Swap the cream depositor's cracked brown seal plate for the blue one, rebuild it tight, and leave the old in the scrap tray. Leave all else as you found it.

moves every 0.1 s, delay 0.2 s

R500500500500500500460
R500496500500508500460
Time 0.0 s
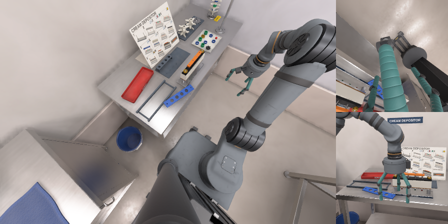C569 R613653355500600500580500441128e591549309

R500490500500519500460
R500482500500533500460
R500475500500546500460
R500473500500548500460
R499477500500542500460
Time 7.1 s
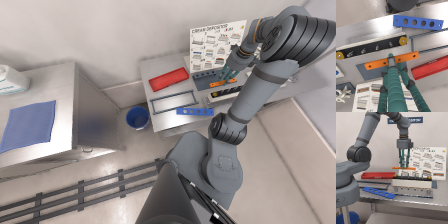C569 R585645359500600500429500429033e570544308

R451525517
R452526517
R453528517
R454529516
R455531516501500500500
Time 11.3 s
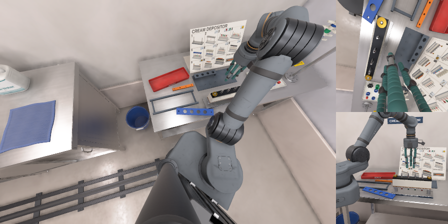C569 R601643365500600501404499528040e575550314

R552498490500523499500
R548504491500521500500
R536511494500516500500
R522516497500510499500
R509516499
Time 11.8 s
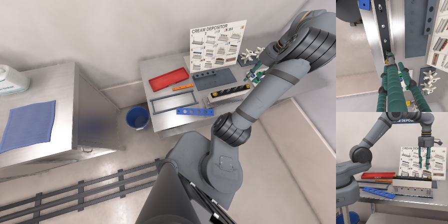C569 R629640359500600500425500566040e593555314

R502511500
R500507500501500500500
hold
R500502500500500500500
hold
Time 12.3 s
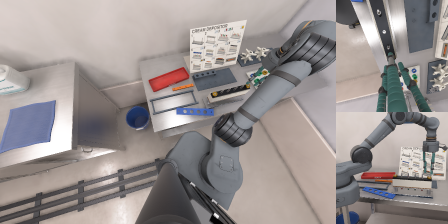C569 R635647358500600501431500572040e597558314

hold
hold
R500509499500505500500
R501517498500509500500
R501519499
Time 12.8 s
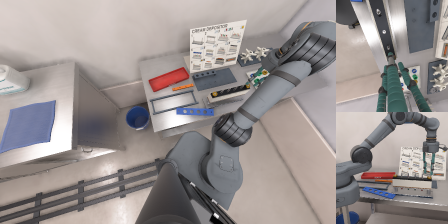C569 R635648358500600501432499573040e597559315

R500516500500502500476
R500510500
hold
hold
R500500500
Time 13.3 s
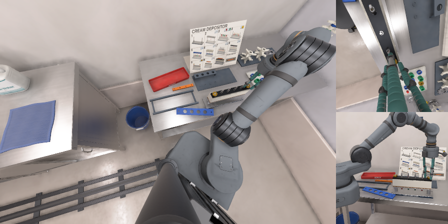C569 R635655357500600500437499578036e598561316

hold
hold
hold
hold
R500500500500491499500
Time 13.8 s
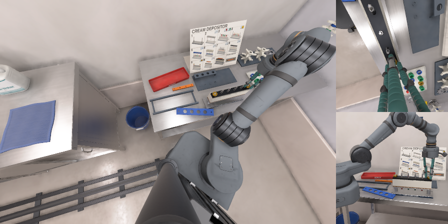C569 R635656358500600501437499578029e598561316

R500500500500479499500
R500500500500464500500
R500500500500452500500
R500500500500446500500
R500500500500445500500
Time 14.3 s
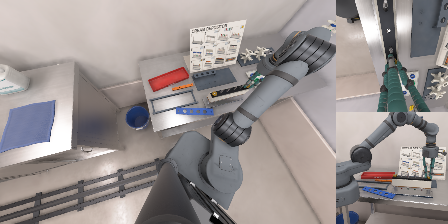C569 R635656358500600500417500556028e598561316

R500500500500445500500
R500500500500445500500
R500500500500444500500
R500500500501445500500
R500500500501445500500
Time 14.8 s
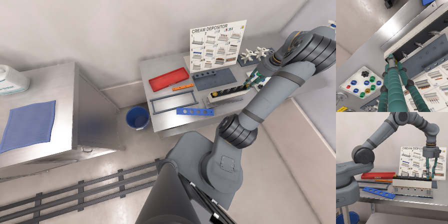C569 R635655358500600500409500459028e600559315

R500500500500444500500
R500500500500445500500
R500500500500445500500
R500500500500445500500
R500500500500444500500
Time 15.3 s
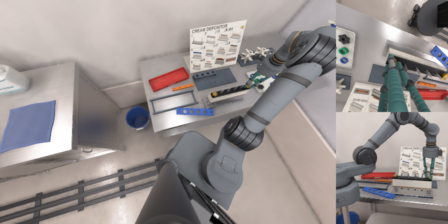C569 R635655358500600500488500401028e603559314

R500500500501445500500
R500500500501445500500
R500500500500445500500
R500500500500444500500
R500500500500445500500
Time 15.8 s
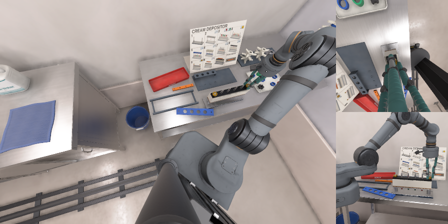C569 R635655358500600501578500438028e605558312

R500500500500445500500
R500500500500445500500
R500500500500444500500
R500500500500445500500
R500500500500445500500
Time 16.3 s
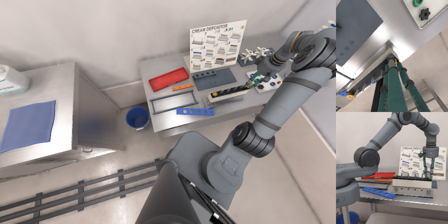C569 R635655358500600500593500536028e606559311

R500500500500445500500
R500500500501445500500
R500500500501444500500
R500500500500446500500
R500500500500454500500
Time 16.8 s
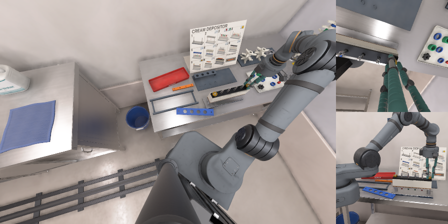C569 R635655358500600501508499600028e608560309

R500500500500464500500
R500500500500479500500
hold
hold
hold
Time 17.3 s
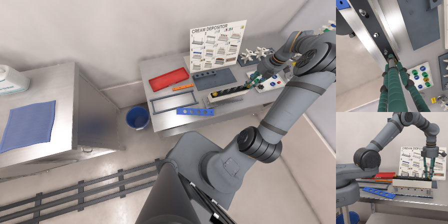C569 R635655358500600500447500585028e609560309

R500500500500512500510
R500500500500525500508
R500500500500539500500
R500500500500550500500
R500500500500555500500
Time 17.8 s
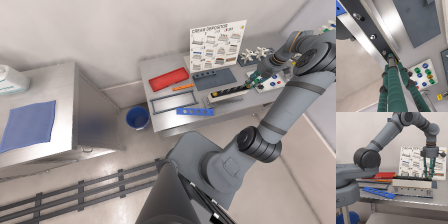C569 R635655358500600500469500595037e608560309

R500500500500556500500
R500500500500556500500
R500500500500556500500
R500500500500556500500
R500500500500556500500
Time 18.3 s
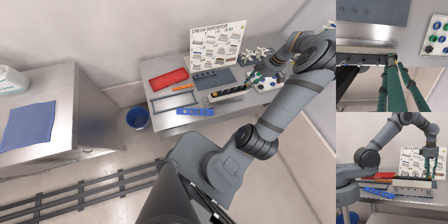C569 R635655358500600501556499583036e607559310

R500500500500556500500
R500500500500556500500
R500500500500556500500
R500500500500556500500
R500500500500556500500
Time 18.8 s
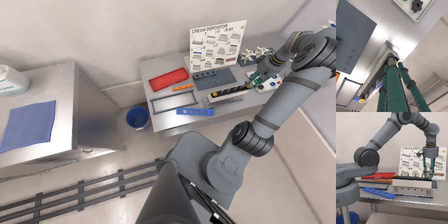C569 R635655358500600501600500493036e606558311

R500500500500556500500
R500500500500555500500
R500500500500555500500
R500500500500556500500
R500500500500556500500
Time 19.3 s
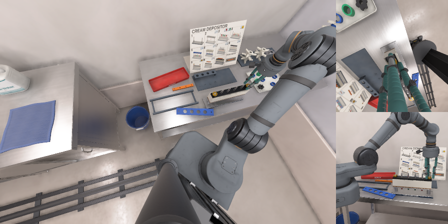C569 R635655358500600501545500410036e604558313

R500500500500556500500
R500500500500556500500
R500500500500556500500
R500500500500555500500
R500500500500555500500
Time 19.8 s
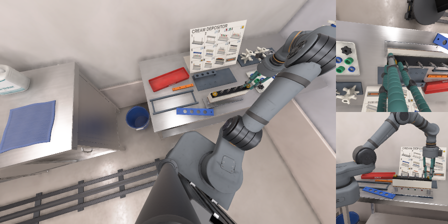C569 R635655358500600501437500423036e601559314

R500500500500552500500
R500500500500535500500
R500500500500516500480
R500500500500497500500
R500500500500482500500
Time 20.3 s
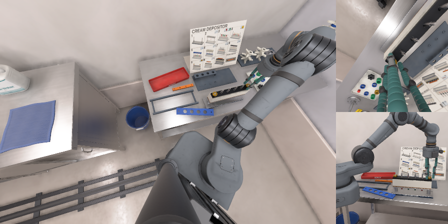C569 R635655358500600501400500492036e600559315

R500500500500465500500
R500499500500453499500
R500499500500448499500
R500499500500446500500
R500499500500446500500
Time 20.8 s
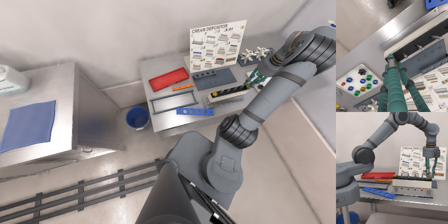C569 R635655358500600501412500452029e600559314

R500499500500446500500
R500499500500446500500
R500500500500447500500
R500500500500447500500
R500499500500446500500
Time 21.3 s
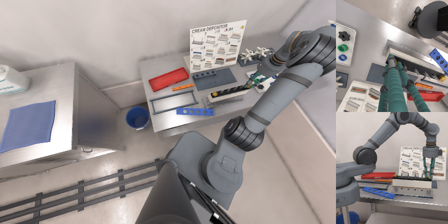C569 R635655358500600501494501400029e603558313

R500499500500446500500
R500499500500446500500
R500499500501446500500
R500499500501447500500
R500499500500446500500
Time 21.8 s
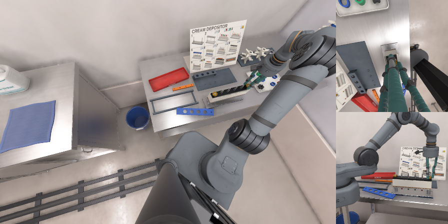C569 R635655358500600500581500441029e605559312

R500499500500446500500
R500499500500446500500
R500499500500446500500
R500499500501447500500
R500499500501447500500
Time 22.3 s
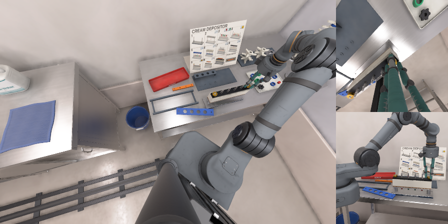C569 R635655358500600500593500536029e606559311

R500499500500446500500
R500499500500446500500
R500499500500446500500
R500499500500447499500
R500500500501455500500
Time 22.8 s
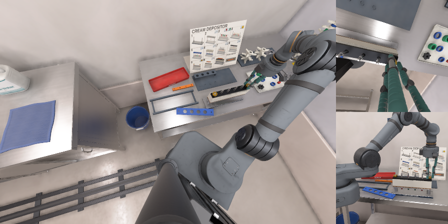C569 R635655358500600500521500598029e608560310

R500500500500466500500
R500500500500480500500
hold
hold
hold
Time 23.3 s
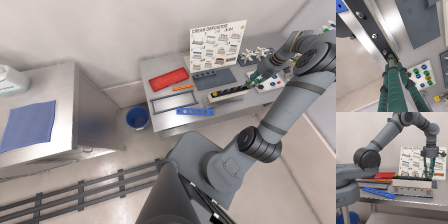C569 R635655358500600500451500587028e609560309

R500500500500511500510
R500500500500525500507
R500500500500539500500
R500500500500549500500
R500500500500554500500
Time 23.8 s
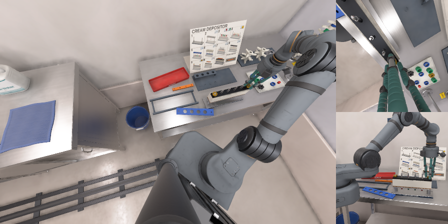C569 R635655358500600500467500594035e608560309

R500500500500555500500
R500500500500555500500
R500500500500556500500
R500500500500556500500
R500500500500555500500
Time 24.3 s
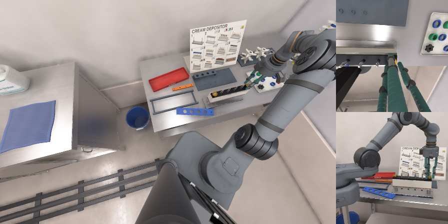C569 R635655358500600501559499581036e607559310

R500500500500556500500
R500500500500555500500
R500500500500555500500
R500500500500555500500
R500500500500555500500
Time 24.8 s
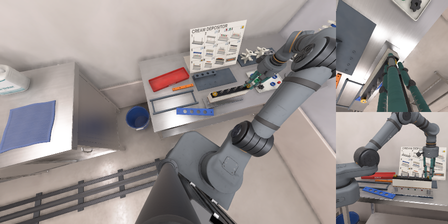C569 R635655358500600501600500490036e606558311

R500500500500555500500
R500500500500556500500
R500500500500555500500
R500500500500555500500
R500500500500555500500
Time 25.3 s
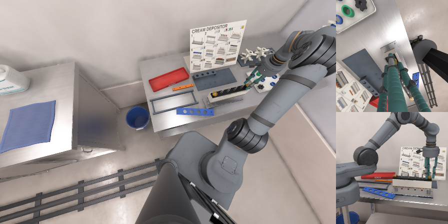C569 R635655358500600501533501406036e603558313

R500500500500556500500
R500500500500556500500
R500500500500555500500
R500500500500555500500
R500499500500555500500
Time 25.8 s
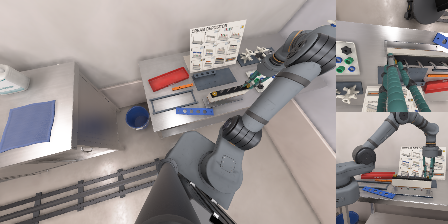C569 R635655358500600501445501417036e602559314

R500499500500552500500
R500500500500535500500
R500500500500515500480
R500500500500497500500
R500500500500482500500
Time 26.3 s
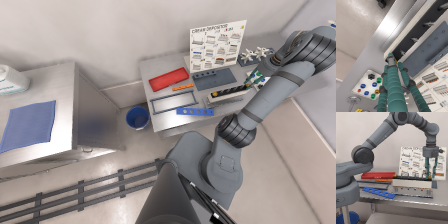C569 R635655358500600501400500492036e600559315

R500500500500465500500
R500500500500453500500
R500500500500448500500
R500500500500447499500
R500500500500446499500
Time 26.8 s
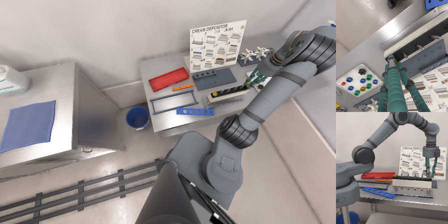C569 R635655358500600501413500451029e601559314

R500500500500446500500
R500500500500446500500
R500500500500446500500
R500500500500446500500
R500500500500447500500
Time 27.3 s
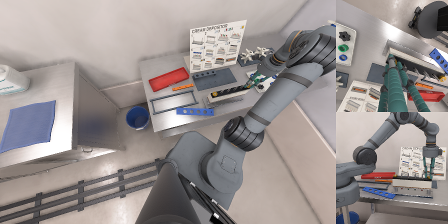C569 R635655358501600501494501400028e602558313

R500500500500447500500
R500500500500447500500
R500500500500446500500
R500500500500446500500
R500500500500446500500
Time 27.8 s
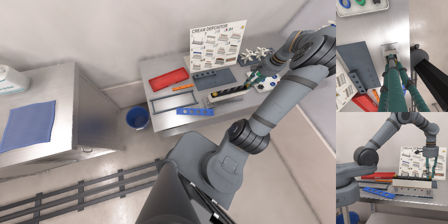C569 R635655358500600501580500440028e605558312

R500500500500446500500
R500500500500447500500
R500500500500446500500
R500500500500446499500
R500500500500447499500
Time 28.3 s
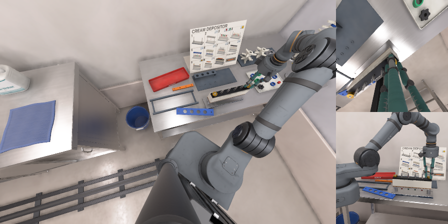C569 R635655358500600501593500536028e607559311

R500500500500447500500
R500500500500446500500
R500500500500446500500
R500500500500448500500
R500500500500455500500
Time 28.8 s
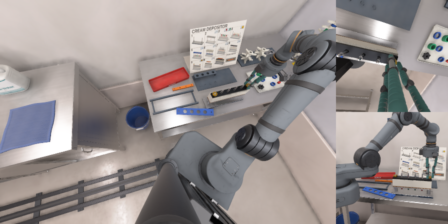C569 R635655358500600500520499598028e608560309

R500500500500466500500
R500500500500480500500
hold
hold
hold
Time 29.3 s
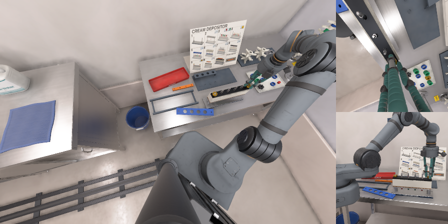C569 R635655358500600500451500587028e609560309

R500500500500512500510
R500500500500525500508
R500500500500539500500
R500500500500549500500
R500500500500554500500
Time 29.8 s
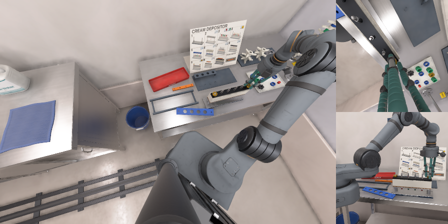C569 R635655358500600500467500594033e608560309

R500500500500555500500
R500500500500556500500
R500500500500555500500
R499500500500555500500
R500500500500556500500
